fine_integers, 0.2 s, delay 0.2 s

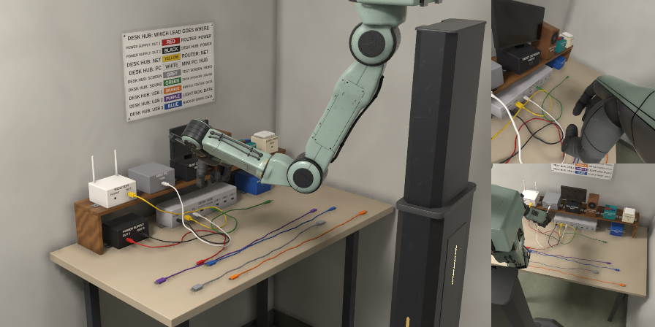R 621 15 999, 24 -5 -97, -5 -100 4, 9, tips 22 36 129, 23 77 131, 8 52 89, -13 48 79. Base. Camera -691 1602 1760, 56 -76 -32, -81 -59 0
62083,1507,99866,30713,-669,3714,935,2195,3619,12885,2330,7723,13072,828,5204,8898,-1345,4837,7941,0,0,0

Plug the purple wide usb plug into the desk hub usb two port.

62238,1497,97459,30716,-667,3696,941,2217,3653,12885,2352,7677,13063,827,5203,8879,-1345,4837,7952,8,0,0
